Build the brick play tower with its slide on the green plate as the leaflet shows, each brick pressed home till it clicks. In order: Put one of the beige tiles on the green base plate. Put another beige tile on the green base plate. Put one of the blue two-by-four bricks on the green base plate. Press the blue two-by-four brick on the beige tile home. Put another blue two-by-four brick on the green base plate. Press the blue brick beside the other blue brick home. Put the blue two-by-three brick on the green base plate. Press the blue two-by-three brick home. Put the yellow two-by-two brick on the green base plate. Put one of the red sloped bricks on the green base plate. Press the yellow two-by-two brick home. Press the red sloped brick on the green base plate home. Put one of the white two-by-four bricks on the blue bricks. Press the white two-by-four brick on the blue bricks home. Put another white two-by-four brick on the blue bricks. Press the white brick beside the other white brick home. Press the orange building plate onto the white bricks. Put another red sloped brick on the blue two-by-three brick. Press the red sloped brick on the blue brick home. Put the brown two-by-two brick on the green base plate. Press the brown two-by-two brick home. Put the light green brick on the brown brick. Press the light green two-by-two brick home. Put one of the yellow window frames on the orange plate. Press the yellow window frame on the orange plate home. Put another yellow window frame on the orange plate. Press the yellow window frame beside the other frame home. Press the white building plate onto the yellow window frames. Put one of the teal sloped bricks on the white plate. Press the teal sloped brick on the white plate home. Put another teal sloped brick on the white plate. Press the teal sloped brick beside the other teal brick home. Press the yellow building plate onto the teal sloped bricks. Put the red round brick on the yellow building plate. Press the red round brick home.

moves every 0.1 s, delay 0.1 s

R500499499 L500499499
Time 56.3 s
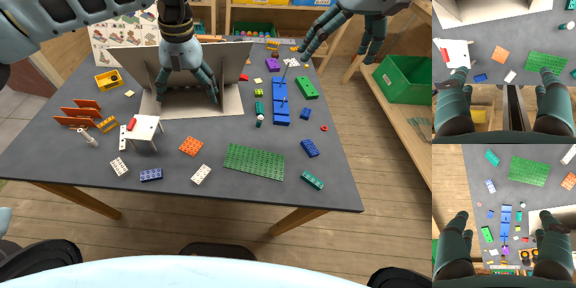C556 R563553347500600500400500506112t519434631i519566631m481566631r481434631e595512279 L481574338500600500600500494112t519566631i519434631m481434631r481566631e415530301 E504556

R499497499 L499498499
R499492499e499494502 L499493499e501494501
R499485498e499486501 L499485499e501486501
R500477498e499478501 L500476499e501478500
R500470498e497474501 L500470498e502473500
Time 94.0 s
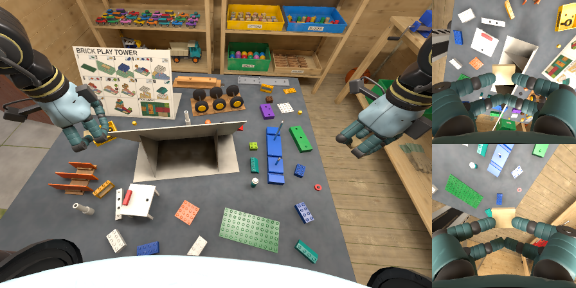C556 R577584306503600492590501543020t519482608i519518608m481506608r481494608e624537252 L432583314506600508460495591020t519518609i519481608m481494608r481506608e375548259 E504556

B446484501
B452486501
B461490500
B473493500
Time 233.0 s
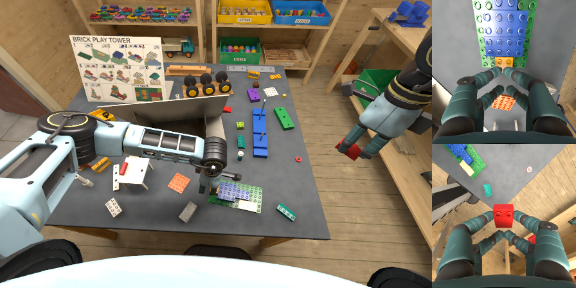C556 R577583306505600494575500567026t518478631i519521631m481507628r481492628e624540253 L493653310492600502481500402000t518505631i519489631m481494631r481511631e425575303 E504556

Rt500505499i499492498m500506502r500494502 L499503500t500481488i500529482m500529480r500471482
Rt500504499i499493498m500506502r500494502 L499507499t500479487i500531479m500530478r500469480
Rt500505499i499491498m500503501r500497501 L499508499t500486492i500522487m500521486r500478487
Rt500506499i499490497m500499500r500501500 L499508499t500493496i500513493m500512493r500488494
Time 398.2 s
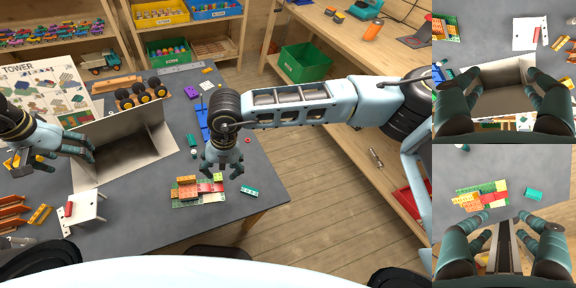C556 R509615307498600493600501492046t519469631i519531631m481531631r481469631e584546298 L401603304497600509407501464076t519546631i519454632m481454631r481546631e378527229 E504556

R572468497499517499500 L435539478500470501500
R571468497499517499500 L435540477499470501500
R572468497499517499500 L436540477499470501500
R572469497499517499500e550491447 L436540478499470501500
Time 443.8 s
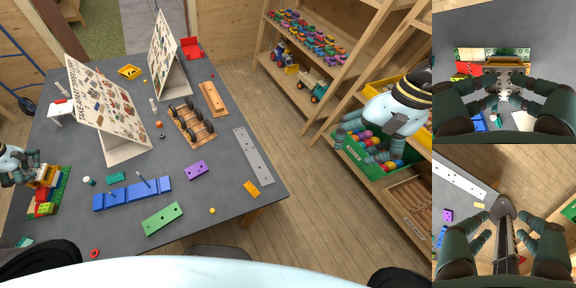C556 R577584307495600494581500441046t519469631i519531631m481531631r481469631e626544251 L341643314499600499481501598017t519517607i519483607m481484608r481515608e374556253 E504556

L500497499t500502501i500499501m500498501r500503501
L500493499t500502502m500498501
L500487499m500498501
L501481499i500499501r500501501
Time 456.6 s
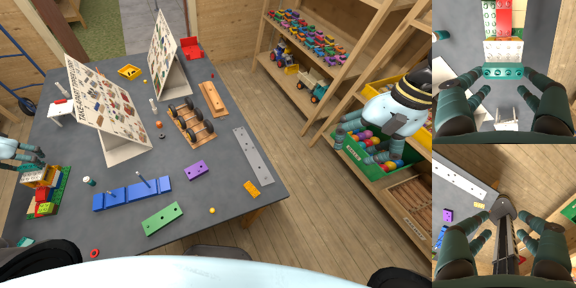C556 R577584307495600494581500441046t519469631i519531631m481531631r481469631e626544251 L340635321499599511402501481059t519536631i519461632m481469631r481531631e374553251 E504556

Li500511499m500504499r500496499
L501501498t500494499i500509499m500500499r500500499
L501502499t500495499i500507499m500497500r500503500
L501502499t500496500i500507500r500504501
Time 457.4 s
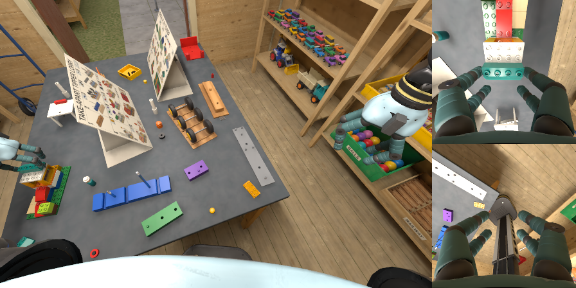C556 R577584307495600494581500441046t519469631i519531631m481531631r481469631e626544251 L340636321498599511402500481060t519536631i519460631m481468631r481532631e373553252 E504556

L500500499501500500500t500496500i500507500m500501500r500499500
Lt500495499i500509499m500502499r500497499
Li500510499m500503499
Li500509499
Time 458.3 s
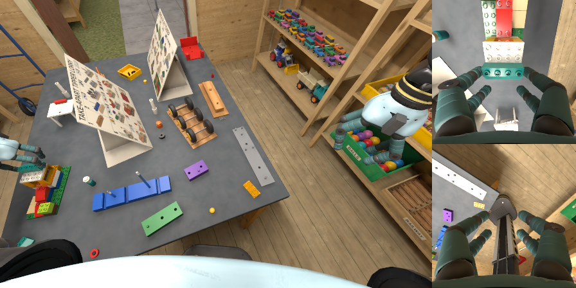C556 R577584307495600494581500441046t519469631i519531631m481531631r481469631e626544251 L340636321498599512402501481060t519536631i519460631m481468631r481532630e374553251 E504556

L500501499t500495500i500508500m500502500r500498500
Lt500494500i500512499m500505500r500495500
L501501499t500493500i500514499m500506500r500494500
Li500511499m500504500r500496500
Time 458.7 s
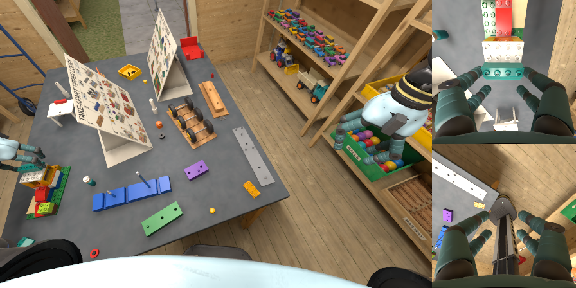C556 R577584307495600494581500441046t519469631i519531631m481531631r481469631e626544251 L340636321498599512402501481059t519536631i519461631m481471631r481529631e373553252 E504556

Lt500495499i500509499m500499500r500501500
Li500508499m500497500r500503500
Lt500496499i500507499m500496500r500504500
Lt500496500i500506500
Lt500498500i500503500m500499500r500501500
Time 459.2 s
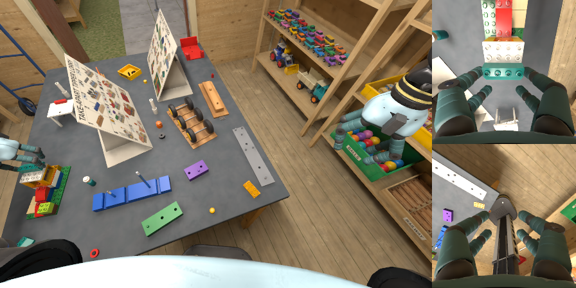C556 R577584307495600494581500441046t519469631i519531631m481531631r481469631e626544251 L340636321498599512402501481061t519537631i519460631m481470631r481531630e374553252 E504556

Lt500500501i500501500m500502500r500498500
Lt500502500i500498500m500499500r500501500
Lt500504500i500496500m500497500r500503500
Lt500509499i500491500m500487500r500513500
Lt500507500i500493500
Lt500503500i500498500m500490500
Li500502500r500505500
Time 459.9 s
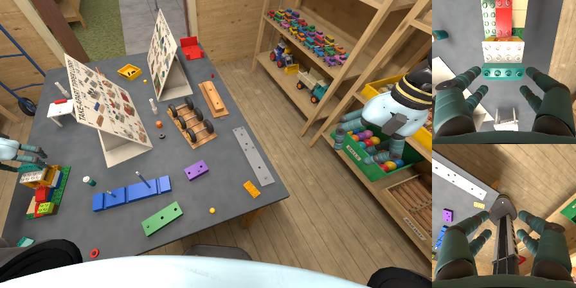C556 R577584307495600494581500441046t519469631i519531631m481531631r481469631e626544251 L340636321498599512402501481076t519545631i519453631m481459631r481541631e374553252 E504556

L501496499i500503500
L501491499
L501487499
L500485499
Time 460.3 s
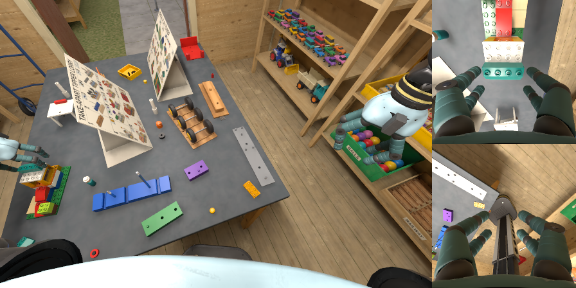C556 R577584307495600494581500441046t519469631i519531631m481531631r481469631e626544251 L340635321498599512402501481073t519544631i519455631m481457631r481544631e373552251 E504556

L499486500499500502500
L496489504499500505500
L496493506499500506500t500488500i500512500m500513500r500487500
L497496504
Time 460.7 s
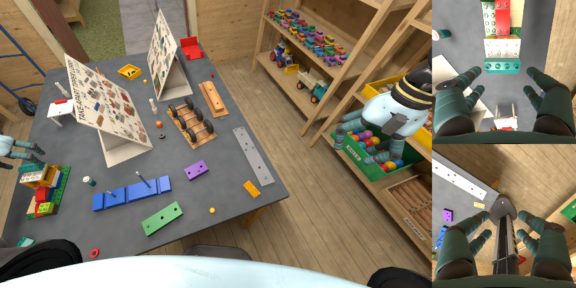C556 R577584307495600494581500441046t519469631i519531631m481531631r481469631e626544251 L339631322495599511402497481072t519544631i519456631m481457631r481544631e373551251 E504556

Lt500488500i500512500m500512500r500488500
Lt500488500i500512500m500512500r500488500
Lt500498500i500502500m500501500r500499500
Lt500492498i500513497m500513497r500487497
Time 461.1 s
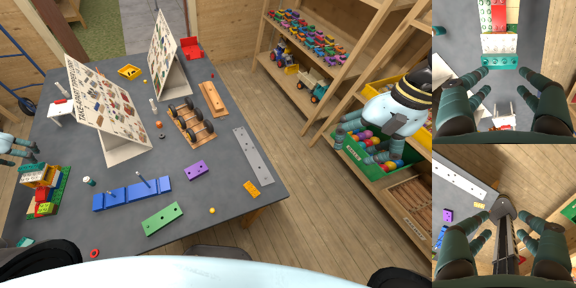C556 R577584307495600494581500441046t519469631i519531631m481531631r481469631e626544251 L338630323493599511402495481041t519528631i519470631m481472631r481529631e374552251 E504556

Lt500496500i500505500m500504500r500495500
Lm500504500
Lt500494499i500509498m500509498r500491498
Lt500484494i500525491m500524491r500476491
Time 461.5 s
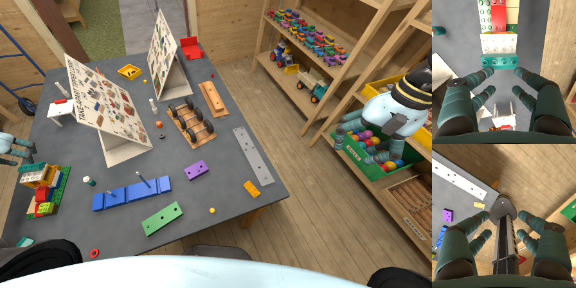C556 R577584307495600494581500441046t519469631i519531631m481531631r481469631e626544251 L338630323493599511402495481031t519524631i519476631m481477630r481523631e373552251 E504556

Lt500496501i500504501m500503501r500497501
Lt500499502i500500503m500499503r500501503
Lt500502503i500496504m500496504r500504504
Lt500497501i500501502m500500502r500499502
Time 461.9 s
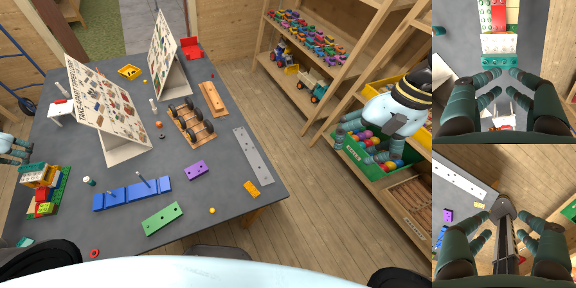C556 R577584307495600494581500441046t519469631i519531631m481531631r481469631e626544251 L338630323493599511402495481015t519517631i519486630m481485630r481514630e373552251 E504556

Lt500495500i500504500m500503500r500496500
Lt500495500i500505500m500504500r500496500
Lt500495500i500505500m500504500r500495500
Lt500495500i500505500m500504500
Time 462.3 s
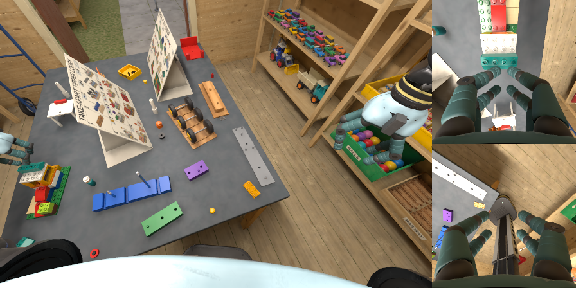C556 R577584307495600494581500441046t519469631i519531631m481531631r481469631e626544251 L338630323493599511402495481006t519512631i519489631m481488631r481511631e373552251 E504556

Lt500495500i500505500m500504500r500496500
Lt500495500i500505500m500504500r500496500
L501501499m500504500r500496500
L501505499m500504500
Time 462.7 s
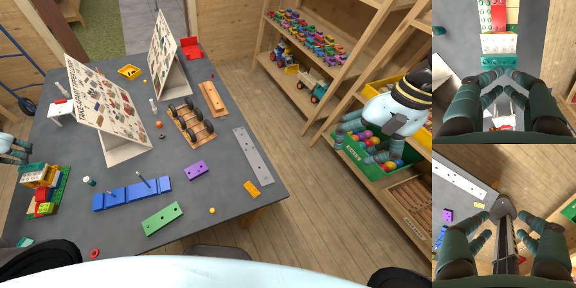C556 R577584307495600494581500441046t519469631i519531631m481531631r481469631e626544251 L338630323493599511402495481000t519507632i519493632m481492631r481507631e373552251 E504556

L500508499t500495498i500507497m500505498r500495498
L500509499i500508497m500505498r500494498
L500509499t500495498
L499511499
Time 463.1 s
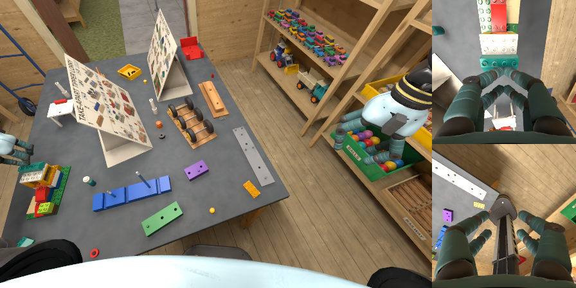C556 R577584307495600494581500441046t519469631i519531631m481531631r481469631e625544251 L338632323493599511402495481000t519506632i519494631m481493631r481506631e373553252 E504556

L498513500t500490496i500513494m500511495r500488494
L497515500t500480489i500526483m500525484r500474483
L497516500t500472481i500537470m500536471r500463470
L497517500t500472481i500537470m500537471
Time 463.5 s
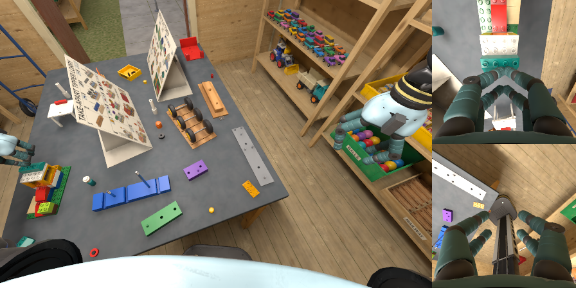C556 R577585307495600494581500441046t519469631i519531631m481531631r481469631e624544252 L337633324492599510402494481000t518506631i519496630m481494630r481504631e372554254 E504556

L498517500
hold
L498513500m500535472
L499508499
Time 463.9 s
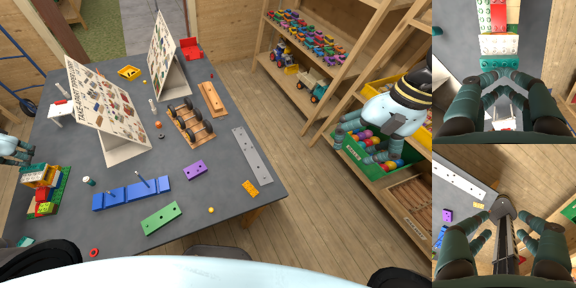C556 R576585307495600494581501441046t519469631i519531631m481531631r481469631e624544252 L336633324492599510402494481000t518505630i519496630m481495630r481504631e372555255 E504556

L500501499
L500495499
L501488499t500477486i500532476m500531477r500468476
L501480498t500495495i500512491m500511491r500489491
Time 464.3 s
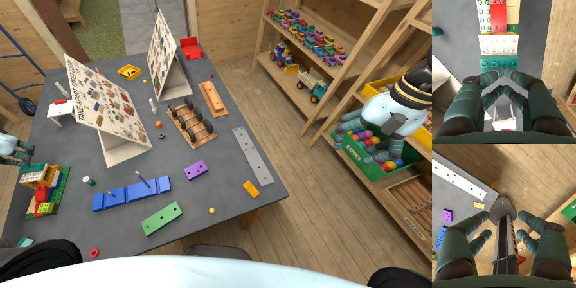C556 R577584307495600493581500441046t519469631i519531631m481531631r481469631e626544251 L338633323493599510402495481000t518505630i519496630m481495630r481504631e374553252 E504556

L502477498t500518500i500484500m500484500r500516500
L502479498t500525501i500473501m500475501r500527501
L501484499m500476502
hold
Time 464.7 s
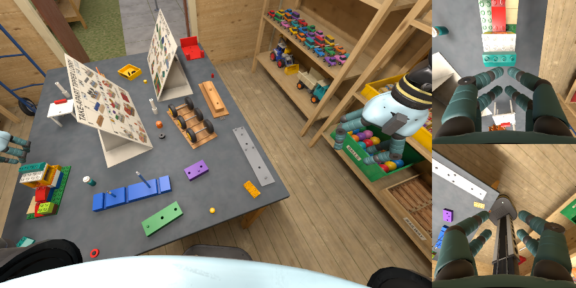C556 R577584307495600494581500441046t519469631i519531631m481531631r481469631e626544251 L338626323493599511402495481026t518523631i519481631m481480630r481520631e373550250 E504556

Lr500507500
hold
hold
hold
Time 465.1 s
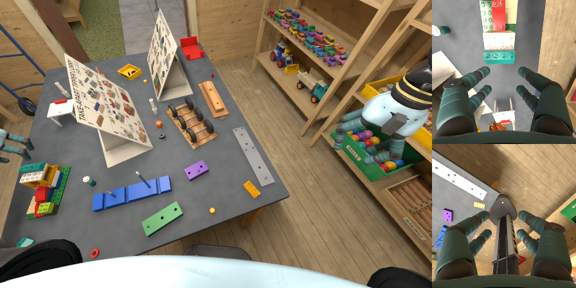C556 R577584307495600494581500441046t519469631i519531631m481531631r481469631e626544251 L338625323493599511402495481045t518531631i519469631m481469631r481531631e373550250 E504556

L502489492500504500500t500512500i500489500m500488500r500511500
L503481483500509500500t500515500i500485500m500485500r500515500
L505481467500522499500e499473472
L507489453499536499500i500492500e502469463
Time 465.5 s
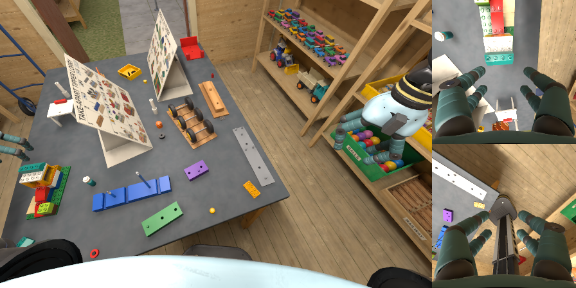C556 R577584307495600493581500441046t519469631i519531631m481531631r481469631e626544250 L339620318494599511401495492070t518544632i519458631m481457631r481542632e373544245 E504556

L509501441499548499500
L510511435499555498500m500498500
L511519433498558498500t500501500
L511523433498560498500
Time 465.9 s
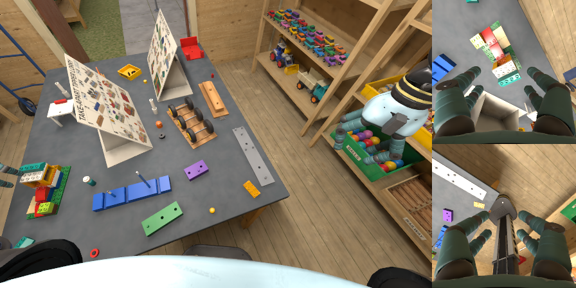C556 R577584307495600494581500441046t519469631i519531631m481531631r481469631e626544251 L342623299502599511413496549075t518545631i519454631m481454631r481545631e375534233 E504556

L510526434498560499500e506494473
L510528435498560499500e506498474
L510530436498560500500e505502477
L510533439498559500500
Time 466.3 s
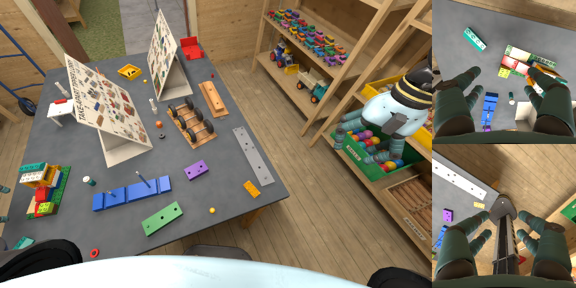C556 R577584307495600493581500441046t519469631i519531631m481531631r481469631e626544251 L346632277508600505465498594075t518546631i519454631m481454631r481546631e377533223 E504556

L510534446498555501500
L508534455499548501500
L506533467499535501500
L504530477499523500500
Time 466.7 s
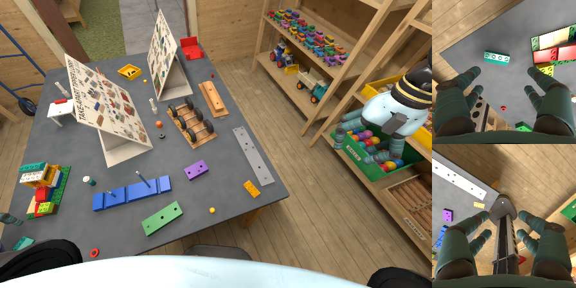C556 R577584307495600494581500441046t519469631i519531631m481531631r481469631e626544251 L349644261509600499521499598075t518546631i519454631m481454631r481546631e378534220 E504556

L502520488
L501510494
hold
hold
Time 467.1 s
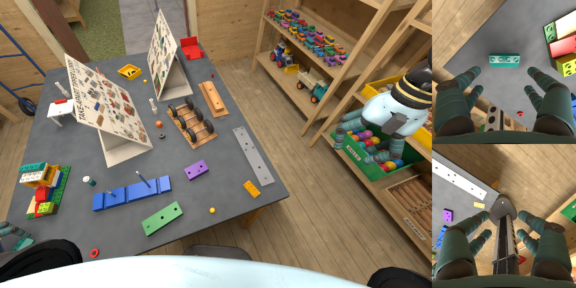C556 R577584307495600494581500441046t519469631i519531631m481531631r481469631e626544251 L349649258509600497531500595075t518546631i519454631m481454631r481546631e377536221 E504556

hold
L500506500500500501500
L499513500
L499519500
L499522500
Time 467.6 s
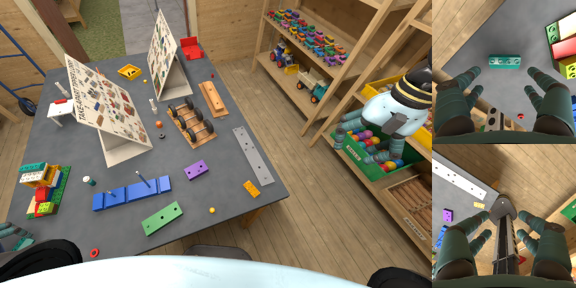C556 R577584307495600494581500441046t519469631i519531631m481531631r481469631e626544251 L349653258508600497531500595075t518546631i519454631m481454631r481546631e376538224 E504556

L500521500
L500518500
L500513499
L501508499t500495500i500505500m500506500r500495500
